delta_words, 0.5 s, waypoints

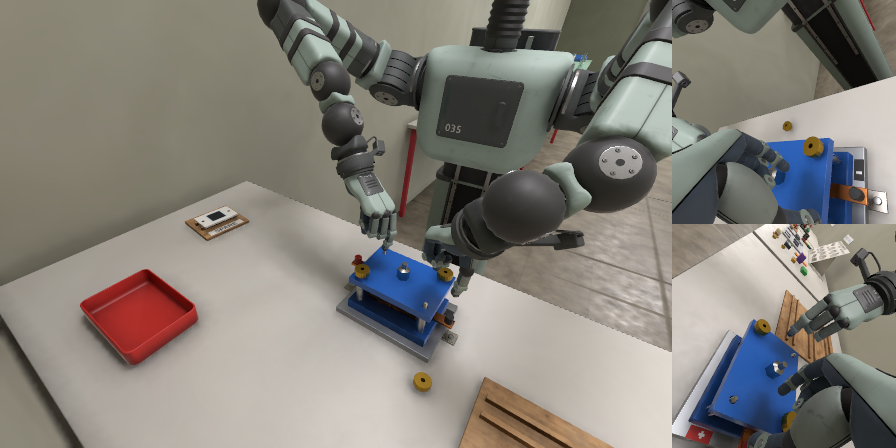R 77 330 471, 0 100 0, 54 0 -84, 28, tips 12 11 104, 13 67 106, 6 36 62, -8 34 55. L 173 327 366, 1 100 0, 22 0 -97, 28, tips 13 -11 104, 12 -67 105, 5 -36 62, -9 -34 55. Base. Camera 1239, 1 54 84, 100 -2 0

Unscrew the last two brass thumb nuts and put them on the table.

R left 22 down 7 near 52 cw 23 open 1t500500500i500500500m500500500r500500500 L right 19 down 9 away 48 tipaway 1 cw 32 close 1t500500500i500500500m500500500r500500500 B500500500
